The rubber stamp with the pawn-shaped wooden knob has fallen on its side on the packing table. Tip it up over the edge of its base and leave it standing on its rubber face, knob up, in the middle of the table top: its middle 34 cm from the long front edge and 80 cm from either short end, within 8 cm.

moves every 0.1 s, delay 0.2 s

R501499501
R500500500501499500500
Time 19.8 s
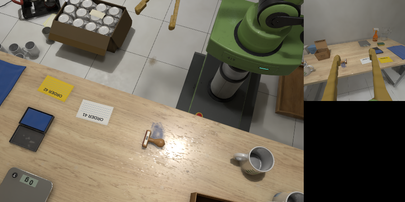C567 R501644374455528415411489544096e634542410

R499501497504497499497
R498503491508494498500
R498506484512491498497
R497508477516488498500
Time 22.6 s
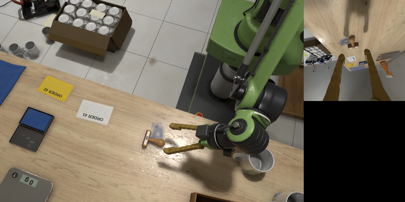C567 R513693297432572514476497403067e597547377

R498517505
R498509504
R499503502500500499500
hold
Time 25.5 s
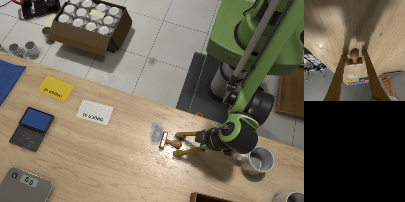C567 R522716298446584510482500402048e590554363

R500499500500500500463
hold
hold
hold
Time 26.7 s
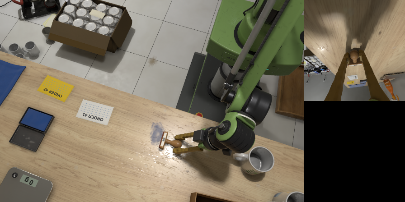C567 R522715298451587509481499402030e590553365

R497491501494503483500
R496492501494503483500
R496491501493503483500
R495491501493504483500
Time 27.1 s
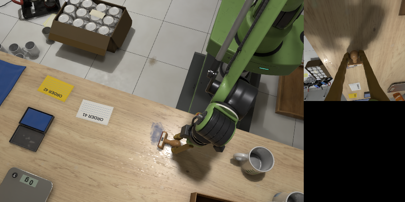C567 R520712297474596504476497403030e588550373

R494492502493504483500
R494492502493503483500
R494492503492503483500
R494492502492503483500
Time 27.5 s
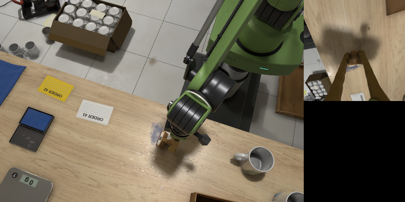C567 R518709297499600494470494405030e584549378

R493493503492503483500
R493493503492503483500
R493494504492503483500
R493495504492503484500
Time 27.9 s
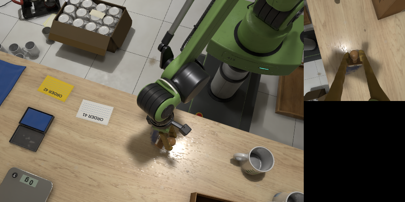C567 R516707298523596482464492407029e576551380

R493495504492503484500
R492495505491503483500
R492496505491503483500
R492497505491503484500
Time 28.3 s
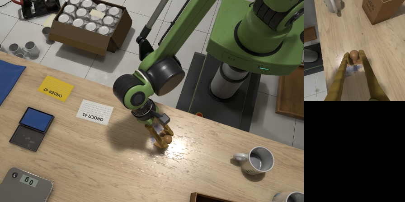C567 R513705299543585470457490410029e566555380

R493498505491503484500
R493499505491503485500
R493499505492502486500
R495500504494502490500
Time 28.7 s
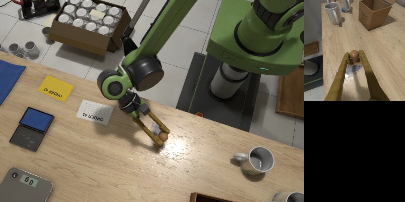C567 R509704301560568457450489414029e553562379

R497500503496501493500
hold
hold
hold
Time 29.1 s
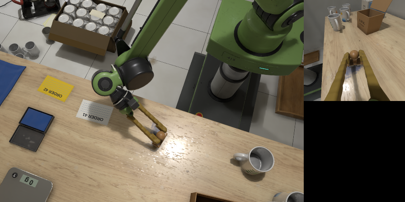C567 R508705302567556450447489416029e543568379

R500495501
R498490500500501500500
R494482494500505500500
R487477487499509500500
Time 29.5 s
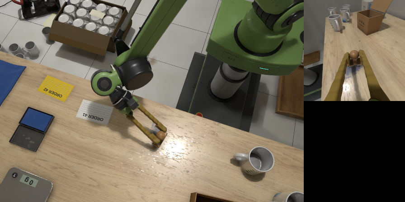C567 R507703302567556451447489416029e543568379

R481480480499512500500
R476488476499515500500
R474493474498517499500
R474495474498518500500
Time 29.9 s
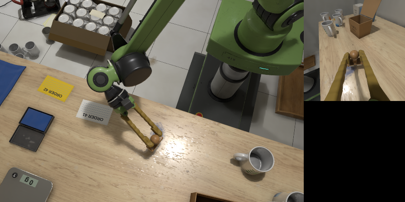C567 R501696295560556442436489424029e547565381

R473497474498518500500
R473498473499517500500
R473499474499517501500
R474499474499518501500
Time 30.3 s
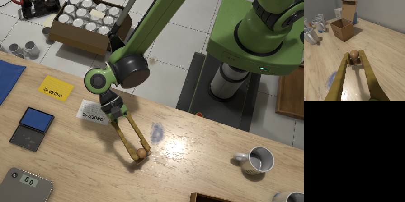C567 R490694284545554429420489441029e547565380

R474500475498518501500
R473502474498518501500
R473504474499518500500
R474506475499517500500
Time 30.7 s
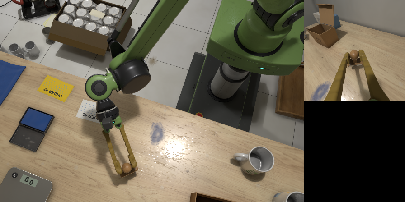C567 R479695273526553419408488462029e547566378

R478511479499515501500
R483516484499511501500
R490515492500507501500
R496511498
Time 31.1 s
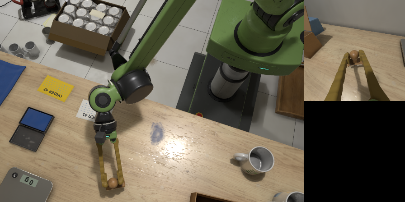C567 R469699262508552415402487483029e546569373

R501505501
hold
hold
R500498501
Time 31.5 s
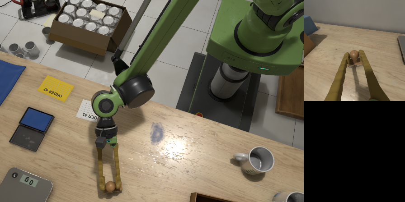C567 R467703261504552415402487488029e544571370

hold
R500500501
R500503501
R500504501
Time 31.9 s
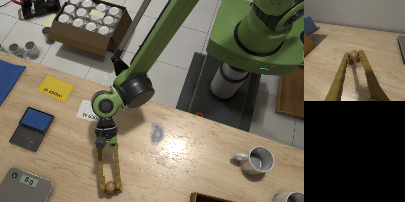C567 R467703261504552415402487487029e544571370

R500504501
R500503501
R500503501
R500503501
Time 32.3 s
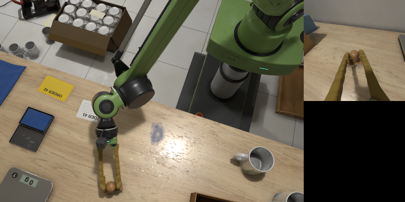C567 R467705261504552415402487487029e543573370

R501499501
hold
hold
hold
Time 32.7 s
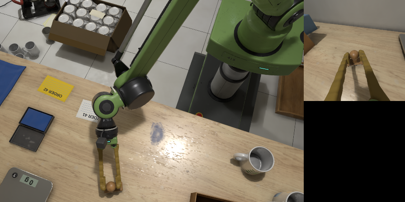C567 R467705261504552415402487487029e542573370

hold
hold
R500499501500500500521
hold
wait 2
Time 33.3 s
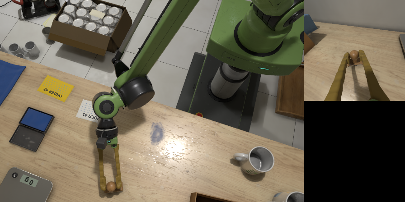C567 R467705261504552415402487487029e543573370

hold
hold
R500498501499500500515
R500494503
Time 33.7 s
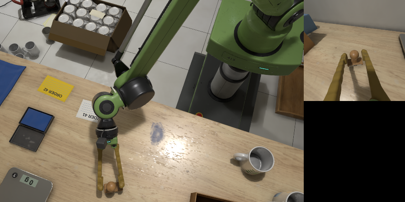C567 R467706261504552415402487487051e543573370

R500489507500500500526
R500479512
R499471516500500500525
R499464520
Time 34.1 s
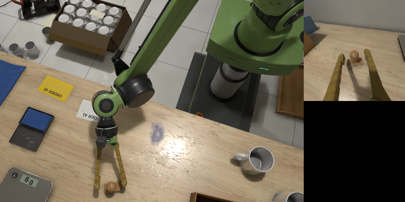C567 R467703262504552415402487487071e543572371

R499461521
R500462520
R500467518
R499476513
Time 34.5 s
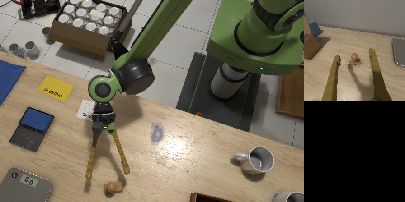C567 R467690269504552415402487487096e551563379

R500485508
R500493504
hold
hold
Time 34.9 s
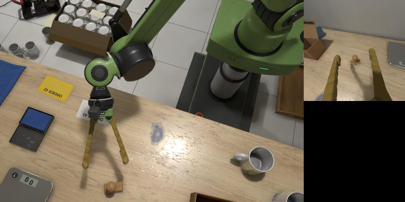C567 R467680275504552415402487487096e557558384

hold
hold
hold
hold
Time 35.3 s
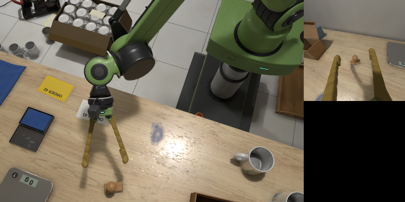C567 R467679275504552415402487487096e557558385

hold
hold
hold
hold
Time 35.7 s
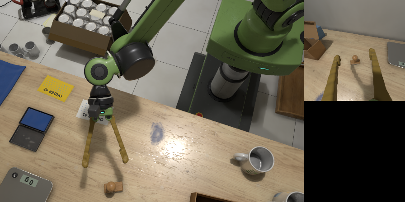C567 R467679275504552415402487487096e557558385

done
